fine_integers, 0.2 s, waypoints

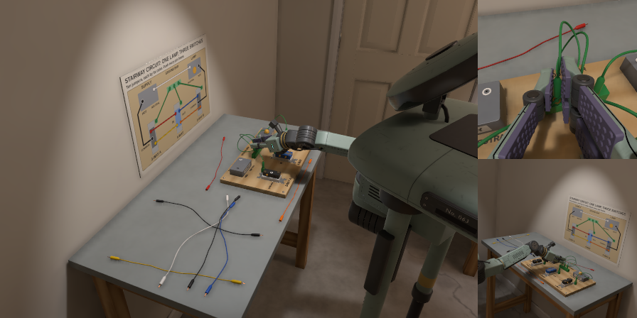R 830 -70 76, 87 24 -43, 27 -96 1, 8. Base. Camera -180 715 823, 69 -48 -54, -58 -81 -2
82974,-6968,7567,-25170,-3505,-15944,770,0,0,0

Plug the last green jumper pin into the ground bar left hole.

82590,-7079,7067,-25306,-3492,-15720,32,-5,1,0
